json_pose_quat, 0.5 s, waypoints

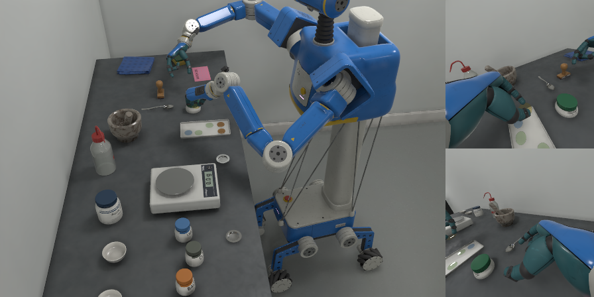R 563 -303 110, -7 76 -65, 99 10 1, 41, tips 15 9 124, 15 85 125, 7 44 74. L 554 -37 123, 1 -48 -88, -98 17 -11, 6, tips 15 -30 125, 16 -57 125, 7 -45 66. Base. Camera 796 1480 1176, -17 -75 -64, -97 25 -3
{"right": {"position": [0.563, -0.303, 0.110], "rotation": [0.309, -0.607, -0.676, -0.283], "gripper": 0.041, "thumb": [0.015, 0.009, 0.124], "index": [0.015, 0.085, 0.125], "middle": [0.007, 0.044, 0.074]}, "left": {"position": [0.554, -0.037, 0.123], "rotation": [0.150, 0.613, -0.751, 0.195], "gripper": 0.006, "thumb": [0.015, -0.030, 0.125], "index": [0.016, -0.057, 0.125], "middle": [0.007, -0.045, 0.066]}, "base": [0.000, 0.000, 0.000]}

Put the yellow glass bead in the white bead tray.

{"right": {"rotation": [0.308, -0.607, -0.676, -0.283], "thumb": [0.015, 0.008, 0.124], "index": [0.015, 0.086, 0.125]}, "left": {"position": [0.557, -0.036, 0.057], "rotation": [0.149, 0.617, -0.748, 0.195], "gripper": 0.000, "thumb": [0.015, -0.035, 0.123], "index": [0.016, -0.052, 0.124], "middle": [0.007, -0.045, 0.065]}}
